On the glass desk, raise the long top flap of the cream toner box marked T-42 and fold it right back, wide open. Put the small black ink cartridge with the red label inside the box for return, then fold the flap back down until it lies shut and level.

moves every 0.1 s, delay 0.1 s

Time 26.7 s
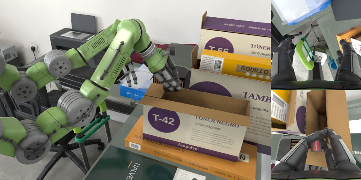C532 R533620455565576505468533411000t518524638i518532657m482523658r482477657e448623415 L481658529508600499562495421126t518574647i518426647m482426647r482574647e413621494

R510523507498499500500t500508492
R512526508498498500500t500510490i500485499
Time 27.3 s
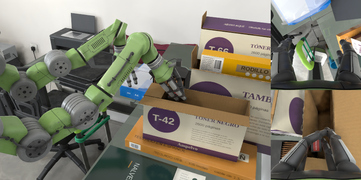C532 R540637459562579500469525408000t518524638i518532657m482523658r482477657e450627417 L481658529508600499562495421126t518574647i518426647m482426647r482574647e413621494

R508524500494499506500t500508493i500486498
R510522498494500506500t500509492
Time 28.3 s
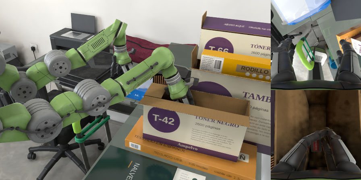C532 R553659456548586484465502406000t518523638i518532657m482523658r482477657e461615420 L481658529508600499562495421126t518574647i518426647m482426647r482574647e412621494

R507520495t500509492
R504520497501499500500t500510492
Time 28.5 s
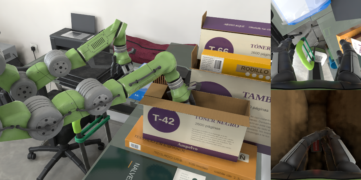C532 R555664455548586484466502406000t518524638i518532657m482523658r482477657e462615420 L481658529508600499562495421126t518574647i518426647m482426647r482574647e412621494

R502518498502498501500i500486498
R500517499502498501500t500509493i500486498
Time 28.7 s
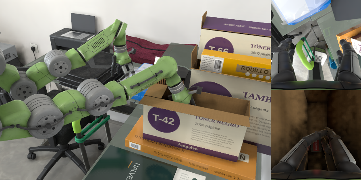C532 R556668455547587485467502406000t518524638i518532657m482523658r482477657e462615419 L481658529508600499562495421126t518574647i518426647m482426647r482574647e412621494

R499514500503499501500t500508494
R497514500503500501500t500509492i500484498
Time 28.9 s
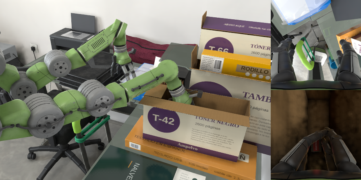C532 R556671456547588487467504406000t518525638i518532657m482523658r482477657e463616419 L481658529508600499562495421126t518574647i518426647m482426647r482574647e412621494

R497510499503500501500t500508493i500486499
R498505498t500508492i500483498
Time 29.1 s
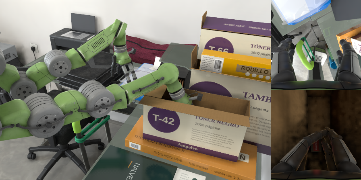C532 R556674456546588489467505406000t518525638i518532657m482523658r482477657e463617419 L481658529508600499562495421126t518574647i518426647m482426647r482574647e412621494

R498500498i500486499
Rt500507492i500483499
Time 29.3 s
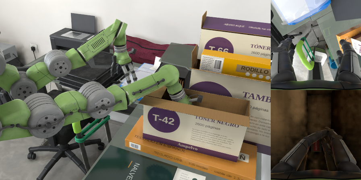C532 R556674456546588489467506406000t518525638i518532657m482523658r482477657e463617419 L481658529508600499562495421126t518574647i518426647m482426647r482574647e412621494

Rt500508492i500486500
Rt500509492i500483499
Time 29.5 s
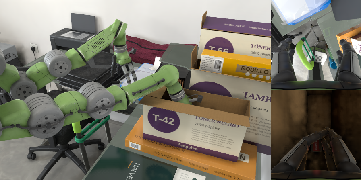C532 R556674456546588489467506406000t518524638i518532657m482523658r482477657e463617419 L481658529508600499562495421126t518574647i518426647m482426647r482574647e412621494

Rt500510493m500460487r500543485
Rt500511493i500482498m500503500r500497500
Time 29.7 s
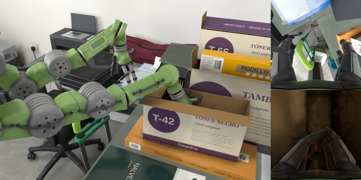C532 R556674456546588489467506406000t518524638i518532657m482523658r482477657e463617419 L481658529508600499562495421126t518574647i518426647m482426647r482574647e412621494

Rt500512493i500481498
Rt500512492i500480498m500503500
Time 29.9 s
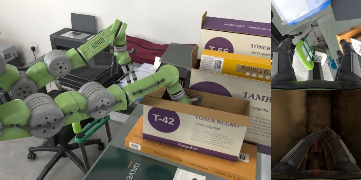C532 R556674456546588489467506406000t518525639i518533657m482525658r482475658e463617419 L481658529508600499562495421126t518574647i518426647m482426647r482574647e412621494

Rt500512492i500479498m500503500r500497500
Rt500512492i500478498m500503500r500497500
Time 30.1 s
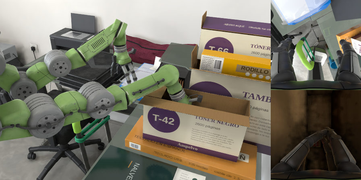C532 R556674456546588489467506406000t518526640i518534657m482527658r482474657e463617419 L481658529508600499562495421126t518574647i518426647m482426647r482574647e412621494

Ri500477498m500503500r500497500
Rt500512491i500476498m500503500r500497500
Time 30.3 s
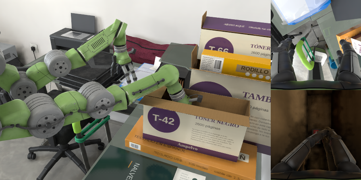C532 R556674456546588489467506406000t518527640i518535657m482529658r482472658e463617419 L481658529508600499562495421126t518574647i518426647m482426647r482574647e412621494

Ri500475498m500503500r500497500
Rt500512491i500474498m500503500r500497500
Rm500503500r500497500
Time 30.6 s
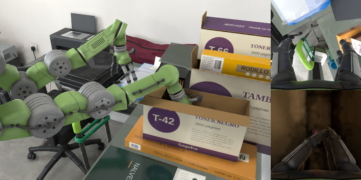C532 R556674456546588489467506406000t518527640i518537658m482531658r482469658e463617419 L481658529508600499562495421126t518574647i518426647m482426647r482574647e412621494

Rm500503500r500497500
Rt500512491i500472498m500503500r500497500
Rm500503500r500497500
Rm500503500r500497500
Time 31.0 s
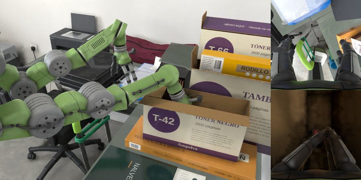C532 R556674456546588489467506406000t518528641i518537658m482534658r482467658e463617419 L481658529508600499562495421126t518574647i518426647m482426647r482574647e412621494

R497496497r500498500
R497487496498500499500r500498500
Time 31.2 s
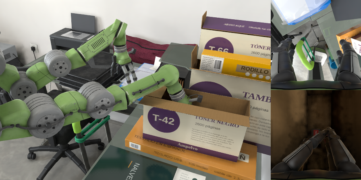C532 R556674456546588489467506406000t518527641i518538658m482536658r482466658e463617419 L481658529508600499562495421126t518574647i518426647m482426647r482574647e412621494

R496478495496500498500r500498500
R493472496496501498500r500498500
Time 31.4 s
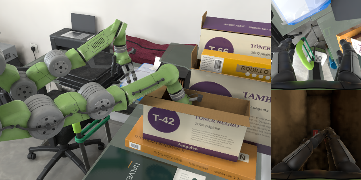C532 R556671455546588488467504406000t518527641i518538658m482536658r482465658e462617419 L481658529508600499562495421126t518574647i518426647m482426647r482574647e412621494

R491472498m500501500r500498500
R489471500500501499500r500498500
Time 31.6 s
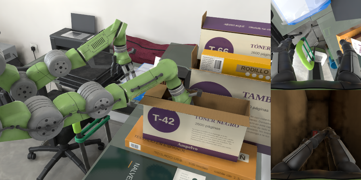C532 R555665455548587485467502406000t518527641i518538658m482536658r482464658e461617419 L481658529508600499562495421126t518574647i518426647m482426647r482574647e412621494

R486472502501501499500r500498500
R483474504502501500500m500501500r500498500
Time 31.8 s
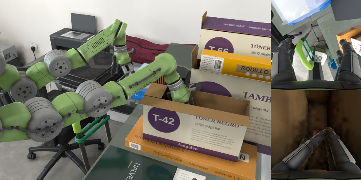C532 R553659456548586486466503406000t518527641i518538658m482537658r482463658e460617419 L481658529508600499562495421126t518574647i518426647m482426647r482574647e412621494

R482475506504500499500
R481476505505499497500
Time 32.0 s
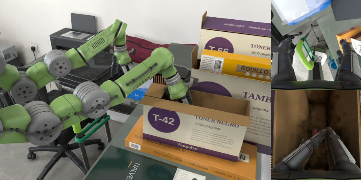C532 R549654457548587487466505406000t518527641i518538658m482538658r482461658e458618419 L481658529508600499562495421126t518574647i518426647m482426647r482574647e412621494

R481476504506498494500m500501500r500499500
R482474503506498492500
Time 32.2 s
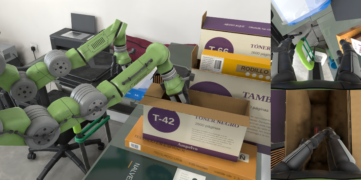C532 R546649458551585491467510406000t518527641i518538658m482538658r482461658e455622419 L481658529508600499562495421126t518574647i518426647m482426647r482574647e412621494

R484472501507499492500
R486469499508501492500m500501500r500499500
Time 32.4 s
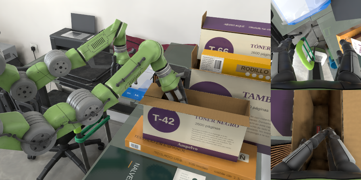C532 R542643459557582496470517406000t518527641i518538658m482539658r482460658e451626418 L481658529508600499562495421126t518574647i518426647m482426647r482574647e412621494

R487466496508502494500
R482464492507502497500
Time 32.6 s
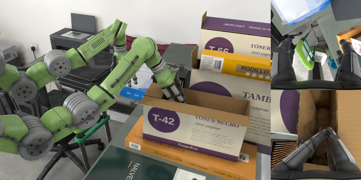C532 R540637459561579501470524408000t518527641i518538658m482539658r482460657e450627417 L481658529508600499562495421126t518574647i518426647m482426647r482574647e413621494

R476462488506501501500r500499500
R471462486504501504500
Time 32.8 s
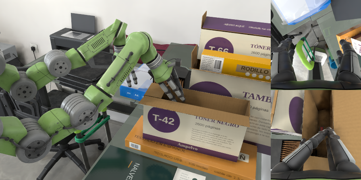C532 R536629457563578504469529409000t518527641i518538658m482540658r482459657e448626415 L481659529508600499562495421126t518574647i518426647m482426647r482574647e413621494

R471466486503500506500m500501500
R479477490502500505500
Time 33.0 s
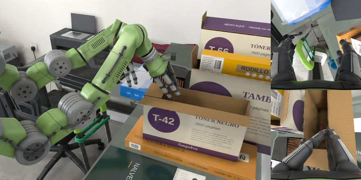C532 R530621455560579506468531411000t518527641i518538658m482540658r482459657e447622414 L481658529508600499562495421126t518574647i518426647m482426647r482574647e413621494

R489488494
Rr500499500
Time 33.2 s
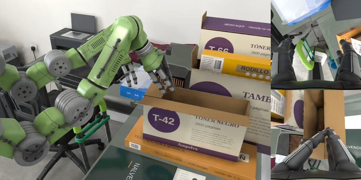C532 R526618453558581508467532411000t518527641i518538658m482540658r482459657e446620413 L481658529508600499562495421126t518574647i518426647m482426647r482574647e413621494

hold
R499500499500500501500
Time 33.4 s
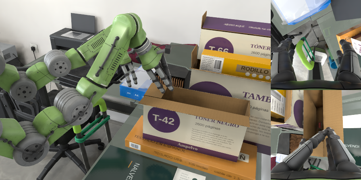C532 R526617453558581507467531411000t518527641i518538658m482540657r482459657e446619413 L481658529508600499562495421126t518574647i518426647m482426647r482574647e413621494

Rm500501500
hold
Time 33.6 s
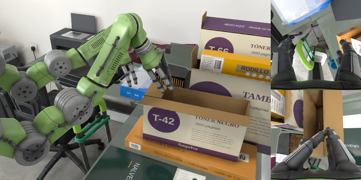C532 R526617453557582507467531411000t518527641i518538658m482540657r482458657e446619413 L481659529508600499562495421126t518574647i518426647m482426647r482574647e413621494

hold
Rr500499500
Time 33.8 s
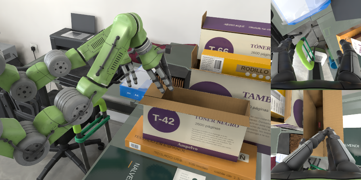C532 R526617453557582507467531411000t518527641i518538658m482541657r482458657e446619413 L481658529508600499562495421126t518574647i518426647m482426647r482574647e413621494

Rt500503496i500478499m500504499r500496499
Rt500474510i500497500m500513497r500487497
Rt500441514i500521496m500524493r500477493
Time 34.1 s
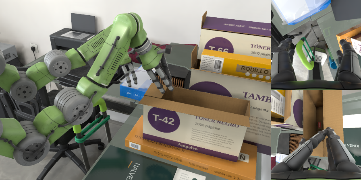C532 R526617453557582507467531411000t518521643i518534658m482542657r482457657e446619413 L481658529508600499562495421126t518574647i518426647m482426647r482574647e413621494

Rt500413506i500537492m500531490r500470490
Rt500428495i500537490m500526490r500475490
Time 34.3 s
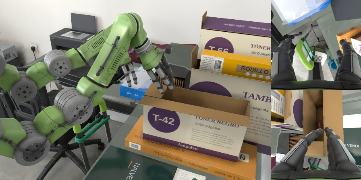C532 R526617453557582507467531411045t518485655i518545657m482553655r482447655e446619413 L481658529508600499562495421126t518574647i518426647m482426647r482574647e413621494

Rt500460492
Rt500483494
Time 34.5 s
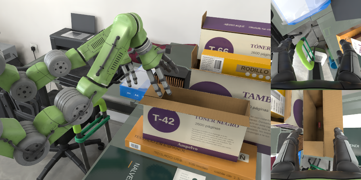C532 R526617453557582507467531411117t518435650i518568651m482569649r482431649e446619413 L481658529508600499562495421126t518574647i518426647m482426647r482574647e413621494

hold
Rt500496499
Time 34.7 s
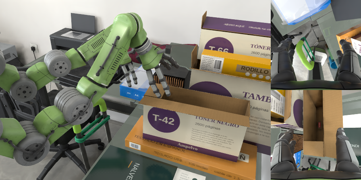C532 R526617453557582507467531411126t518427647i518569650m482573647r482427647e446619413 L481658529508600499562495421126t518574647i518426647m482426647r482574647e413621494

R499499498t500502500i500504496m500499500r500501500
R492498492504498503500t500513500i500498496m500493500r500507500
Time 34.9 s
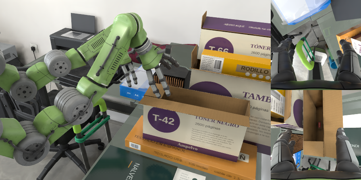C532 R526617453557582507467531411126t518425646i518569650m482574647r482427646e446619413 L481658529508600499562495421126t518574647i518426647m482426647r482574647e413621494

R482496485510496506500i500491497m500488500r500512500
R475495480514495508500t500510500m500489500r500512500
